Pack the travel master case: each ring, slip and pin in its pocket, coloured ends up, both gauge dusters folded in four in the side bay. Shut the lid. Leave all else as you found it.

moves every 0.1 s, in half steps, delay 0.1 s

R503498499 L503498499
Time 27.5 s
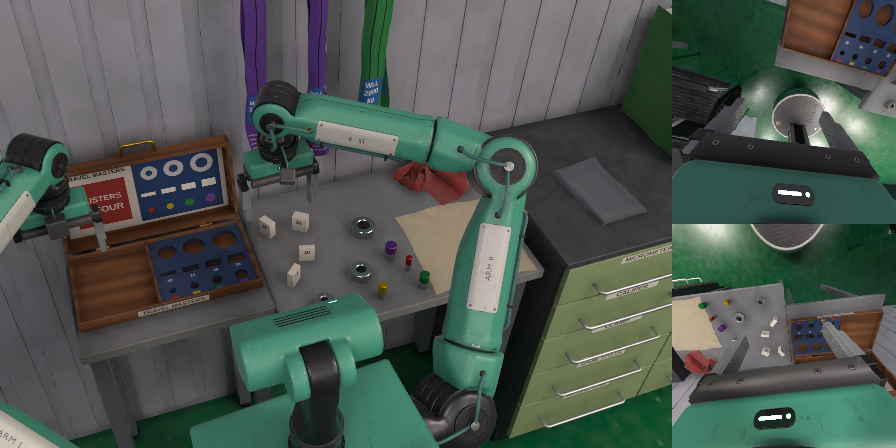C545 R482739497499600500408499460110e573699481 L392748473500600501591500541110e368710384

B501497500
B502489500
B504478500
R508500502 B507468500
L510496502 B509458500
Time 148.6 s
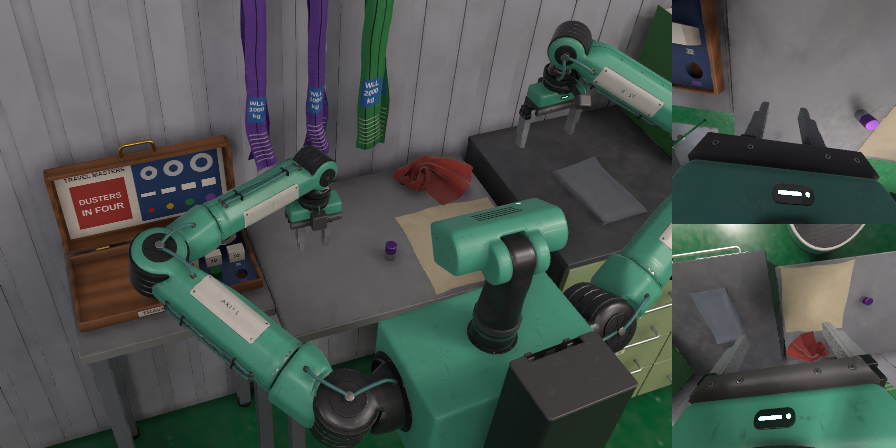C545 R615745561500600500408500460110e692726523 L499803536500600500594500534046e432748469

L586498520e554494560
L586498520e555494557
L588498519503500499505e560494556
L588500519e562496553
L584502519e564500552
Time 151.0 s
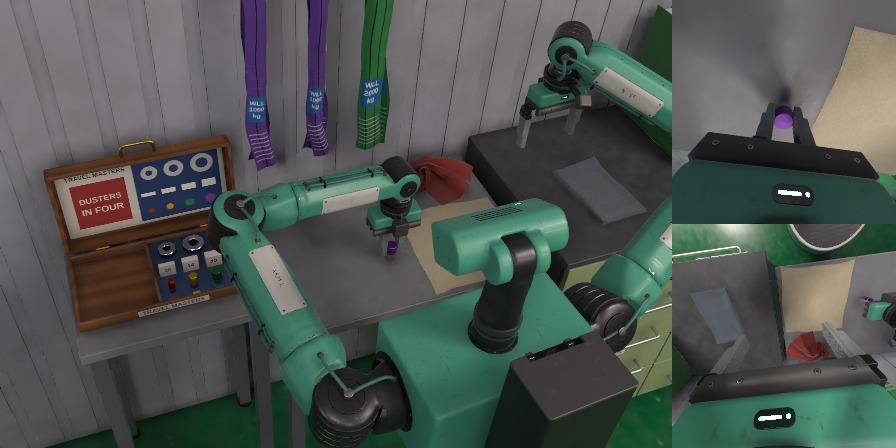C545 R616745561500600500408500460110e692726523 L540817547500600500594500535025e462752498

hold
hold
L499488497
L499474497
L498452499
L493436497
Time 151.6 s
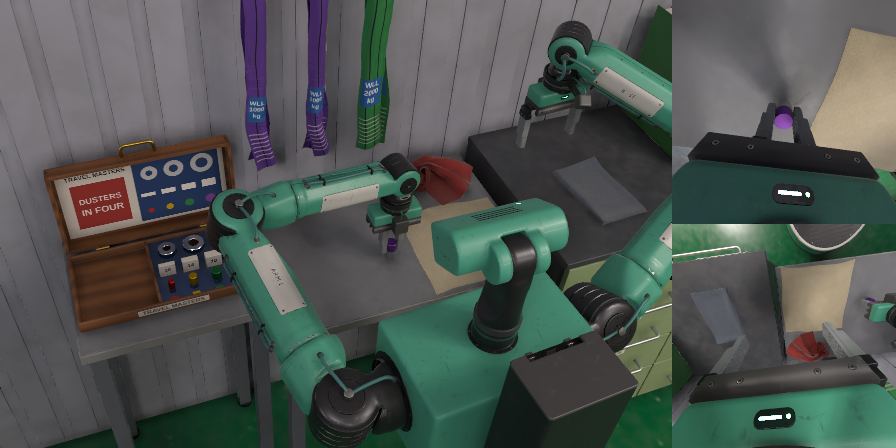C545 R616745561500600500408500460110e692726523 L540814547500600500594500535025e461751498

L473434492e483466479
L449446485
L429468482
L419488480
L415496478
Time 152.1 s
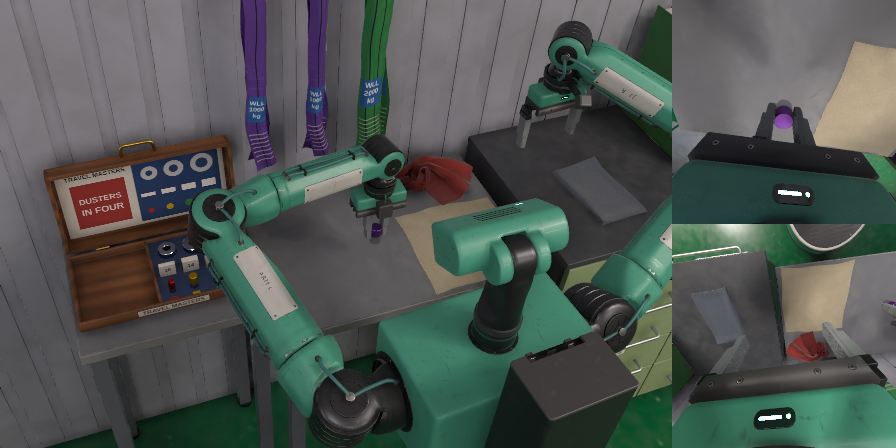C545 R616745561500600500408500460110e692726523 L528801544500600500594500535025e454744491

L415498478e441506451
L415498478e445502448
L413498478
L413498478
L415498478
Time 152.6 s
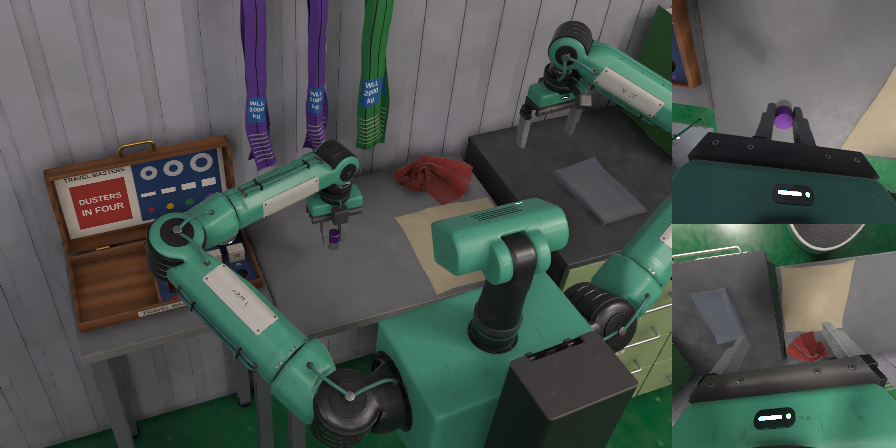C545 R616745561500600500408500460110e692726523 L505801538501600500594499535025e438746477

L415498478
L415498478e459508441
L415498478e463504441
L415498478
L413496478
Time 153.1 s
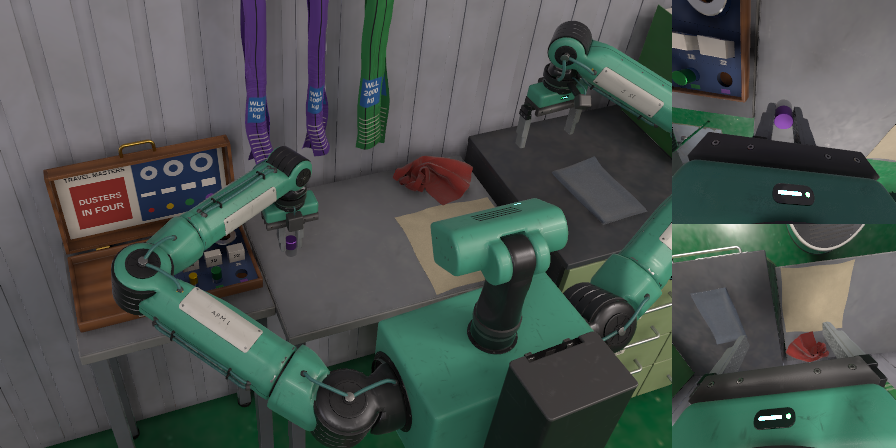C545 R616745561500600500408500460110e692726523 L482801533501600500594499535025e426749461

L413498478
L414500480
L421506481
L443526485e485516466
L467546489e491518482
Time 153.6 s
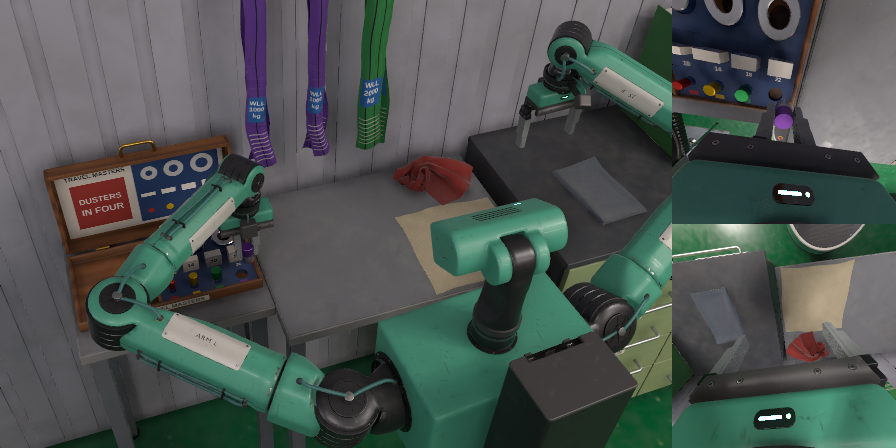C545 R615745561500600500408500460110e692726523 L460803528501600500594499535025e419753446

L486544496e495516496
L498528499
L501512498
hold
hold
